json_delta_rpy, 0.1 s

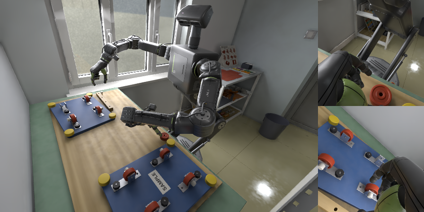R 567 -178 177, 0 0 -100, 94 34 0, 35, tips 15 12 124, 15 81 125, 6 44 74, -10 40 66, -21 39 60. L 303 245 65, -56 32 -77, 50 87 0, 40, tips 15 -9 125, 15 -85 125, 6 -43 74, -9 -40 66, -21 -39 59. Base. Camera 577 765 565, -37 -77 -52, -92 39 8

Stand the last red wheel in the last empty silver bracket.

{"left": {"position": {"x": -1.6, "y": 1.0, "z": -3.9}}}
